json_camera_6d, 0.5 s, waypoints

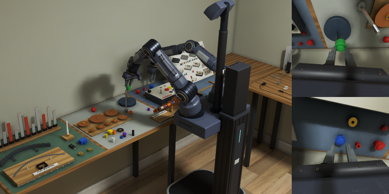R 48 -133 3249, -12 86 50, -54 37 -76, 29. L -124 -86 2928, -24 67 70, -82 24 -51, 23. Base. Camera 1372, 0 -90 -44
{"right": {"position": [0.048, -0.133, 3.249], "rotation": [0.834, 0.358, -0.420, -0.539, 0.369, -0.757], "gripper": 0.029}, "left": {"position": [-0.124, -0.086, 2.928], "rotation": [0.516, 0.698, -0.496, -0.822, 0.242, -0.515], "gripper": 0.023}, "base": [0.000, 0.000, 0.000]}

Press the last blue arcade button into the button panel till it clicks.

{"right": {"position": [0.048, -0.133, 3.249], "rotation": [0.834, 0.358, -0.420, -0.540, 0.369, -0.757], "gripper": 0.029}, "left": {"position": [0.064, -0.116, 2.995], "rotation": [0.178, 0.756, -0.630, -0.980, 0.080, -0.180], "gripper": 0.018}, "base": [0.000, 0.000, 0.000]}
